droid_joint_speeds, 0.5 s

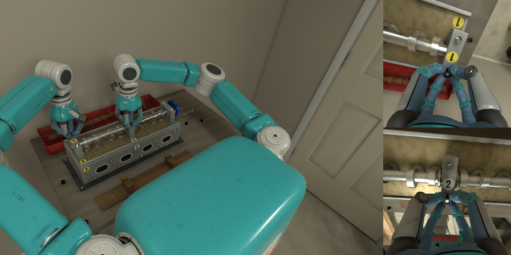R joints 102 31 -65 82 100 -101 -154, 469 -35 166, 0 0 -100, -68 -74 0, 12, tips 0 -13 123, 14 0 123, 0 13 124, -14 0 123. L joints 101 44 -71 78 -78 99 -155, 530 150 165, 0 0 -100, -86 52 0, 11, tips 0 12 124, 12 0 124, 0 -12 124, -13 0 124. Torso joints 335. Base. Camera -132 300 732, 52 -57 -64, -66 -74 12

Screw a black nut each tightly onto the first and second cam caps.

[0.04, 0.02, -0.07, 0.02, 0.04, 0.05, 0.95, 1.00, 0.000, 0.032, -0.020, -0.046, 0.000, -0.032, 0.000, -0.047, -0.034, 0.046, 0.000, -0.031, 0.03, 0.01, -0.05, 0.01, 0.03, -0.03, 1.00, 0.83, 0.000, 0.010, 0.000, 0.010, 0.000, 0.000, 0.000, -0.009, 0.000, -0.010, 0.000, 0.000, -0.001, 0.000, 0.000, 0.000]
